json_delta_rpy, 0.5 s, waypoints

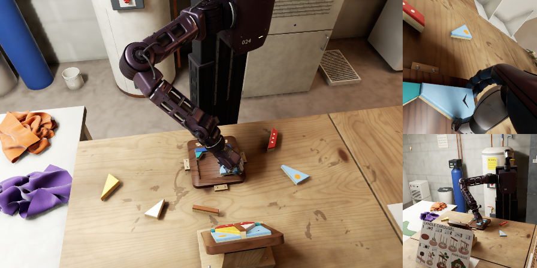R 439 -279 41, -1 0 -100, 82 57 -1, 45, tips 13 10 105, 21 70 105, 5 65 105, -9 35 47, -18 35 43. Base. Camera 858 -613 874, -55 30 -78, 47 88 0

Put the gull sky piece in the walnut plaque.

{"arm": {"position": {"x": 1.2, "y": 1.3, "z": -10.2}, "rotation": {"roll": 0.0, "pitch": -0.1, "yaw": 0.0}, "grip": 0.38, "thumb": {"thumb_x": 1.2, "thumb_y": 16.8, "thumb_z": -2.0}, "index": {"index_x": -2.3, "index_y": -12.1, "index_z": -1.1}, "middle": {"middle_x": 0.4, "middle_y": -5.7, "middle_z": -1.1}, "ring": {"ring_x": -0.1, "ring_y": 0.1, "ring_z": -0.3}, "little": {"little_x": 0.3, "little_y": 0.1, "little_z": 0.1}}, "base": {"forward": -0.1, "left": -0.2, "turn_left": 0.0}}
